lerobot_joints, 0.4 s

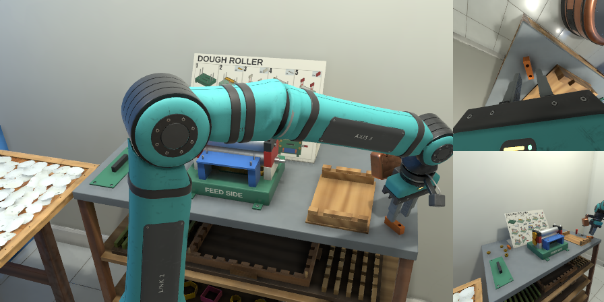R joints 71 4 108 13 70 -99, 303 -564 48, 19 8 -98, -40 92 0, 30. Base. Camera -545 -185 737, 86 1 -50, -2 -100 -5
{"j1.pos": 71.1, "j2.pos": 4.0, "j3.pos": 107.7, "j4.pos": 12.8, "j5.pos": 69.6, "j6.pos": -99.5, "grip.pos": 28, "forward.pos": 0.0, "left.pos": 0.0, "turn_left.pos": 0.0}

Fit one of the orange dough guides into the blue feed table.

{"j1.pos": 70.6, "j2.pos": 4.7, "j3.pos": 109.6, "j4.pos": 13.1, "j5.pos": 67.0, "j6.pos": -99.7, "grip.pos": 28, "forward.pos": 0.0, "left.pos": 0.0, "turn_left.pos": 0.0}
